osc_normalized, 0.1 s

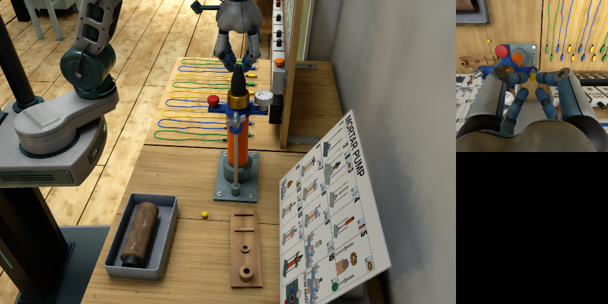R 572 57 332, 0 0 -100, 78 63 0, 28, tips 0 -24 157, 23 0 157, 0 23 158, -23 0 158. Base. Camera 542 -793 794, 0 74 -67, 100 -1 -1

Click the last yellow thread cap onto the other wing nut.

[-0.087, -0.051, 0.065, 0.000, 0.000, 0.000, 0.66, 0.000, 0.000, 0.000, 0.000, 0.000, 0.000, 0.000, 0.000, 0.000, 0.000, 0.000, 0.000, 0.000, 0.000, 0.000]
